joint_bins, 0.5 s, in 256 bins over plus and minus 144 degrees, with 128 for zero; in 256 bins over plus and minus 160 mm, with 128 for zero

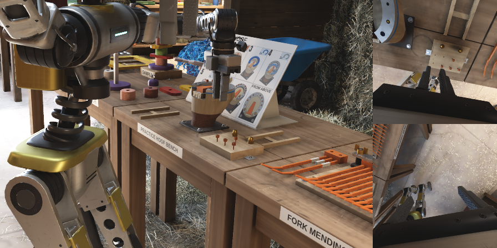R joints -5 127 27 93 -51 104 -161, 352 -381 383, 0 0 -100, 0 -100 0, 110. L joints 78 66 -71 133 -88 100 -68, 316 237 145, -1 1 -100, 72 -70 -1, 22. Torso joints 425. Base. Camera 519 -1034 452, -22 93 -29, 97 24 4

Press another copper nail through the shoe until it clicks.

128 128 128 128 128 128 128 255 119 121 121 125 113 121 132 51 129 128 128 128
